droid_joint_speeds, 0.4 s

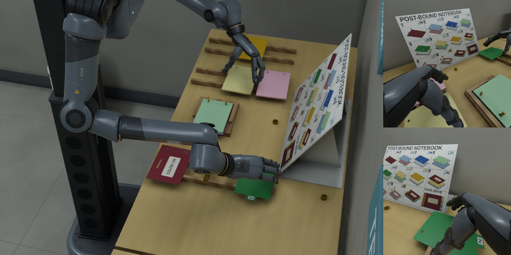R joints -12 24 -5 99 58 -36 0, 509 -254 55, 16 57 -81, 99 -7 15, 96, tips 17 -14 121, 29 108 123, 6 109 124, -18 108 120. L joints -11 44 -29 119 43 -44 26, 421 145 88, -17 -44 -88, -96 26 5, 96, tips 17 12 122, 29 -104 124, 6 -107 124, -18 -107 121. Torso joints 849. Base. Camera 552 -1443 1288, -14 73 -67, 98 17 -2

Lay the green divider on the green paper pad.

[0.08, -0.06, -0.03, -0.14, -0.04, 0.07, -0.01, 0.00, 0.000, -0.004, -0.002, 0.000, 0.003, -0.002, 0.000, 0.003, -0.002, 0.001, 0.007, -0.003, 0.00, 0.00, 0.00, 0.00, 0.00, 0.00, 0.00, 0.00, 0.000, 0.000, 0.000, 0.000, 0.000, 0.000, 0.000, 0.000, 0.000, 0.000, 0.000, 0.000, 0.000, 0.000, 0.000, 0.000]
